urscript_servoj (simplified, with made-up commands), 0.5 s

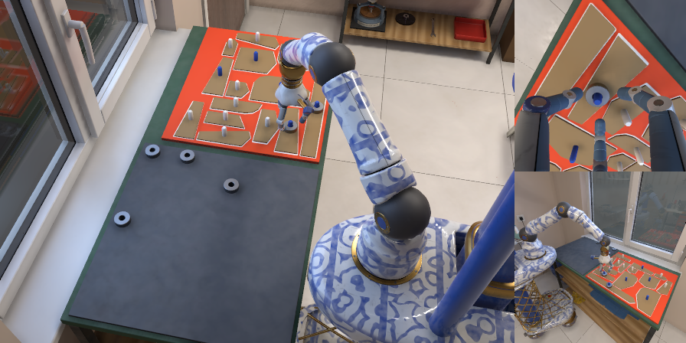R joints 49 54 -15 78 16 50 -77, 351 -475 62, -1 0 -100, 99 16 -1, 59, tips 0 -37 146, 32 18 147, -33 18 146. Torso joints 521. Base. Camera 238 661 1233, 12 -61 -78, -98 -19 0
servoj([0.8542, 0.9442, -0.2657, 1.3630, 0.2724, 0.8765, -1.3481])
rq_move(149)
set_thumb([0.000, -0.037, 0.146])
set_index([0.032, 0.018, 0.147])
set_middle([-0.033, 0.018, 0.146])
set_torso([0.521])
set_base([0.000, 0.000, 0.0000])

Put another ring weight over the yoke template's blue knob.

servoj([0.6373, 0.8837, -0.2944, 1.4376, 0.3242, 0.8939, -0.9930])
rq_move(147)
set_thumb([0.000, -0.038, 0.146])
set_index([0.033, 0.019, 0.146])
set_middle([-0.034, 0.019, 0.146])
set_base([0.000, 0.000, -0.0001])
